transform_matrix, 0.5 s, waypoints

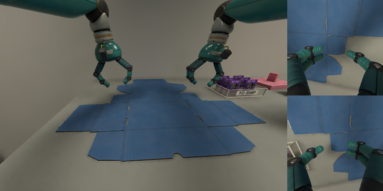R 630 -232 919, -3 15 -99, -6 99 15, 56, tips 0 -38 139, 12 35 135, -12 35 135. L 613 104 924, 1 -16 -99, -5 99 -16, 55, tips 0 37 137, 12 -35 135, -12 -35 135. Base. Head 0 25. Camera 201 0 1065, 91 0 -42, 0 -100 0
right matrix: -0.998 -0.060 -0.026 0.630 -0.063 0.987 0.150 -0.232 0.016 0.152 -0.988 0.919; gripper: 0.056; thumb: 0.000 -0.038 0.139; index: 0.012 0.035 0.135; middle: -0.012 0.035 0.135
left matrix: -0.999 -0.052 0.015 0.613 -0.054 0.985 -0.161 0.104 -0.006 -0.162 -0.987 0.924; gripper: 0.055; thumb: 0.000 0.037 0.137; index: 0.012 -0.035 0.135; middle: -0.012 -0.035 0.135
base: 0.000 0.000 0.000
head: 0.000 0.436

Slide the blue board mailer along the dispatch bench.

right matrix: -0.998 -0.061 -0.019 0.628 -0.064 0.986 0.152 -0.224 0.010 0.153 -0.988 0.887; thumb: 0.000 -0.037 0.134; index: 0.012 0.036 0.136; middle: -0.012 0.036 0.136
left matrix: -0.999 -0.052 0.015 0.610 -0.054 0.985 -0.161 0.111 -0.006 -0.162 -0.987 0.892; thumb: 0.000 0.037 0.135; index: 0.012 -0.036 0.136; middle: -0.012 -0.036 0.136
head: -0.001 0.436
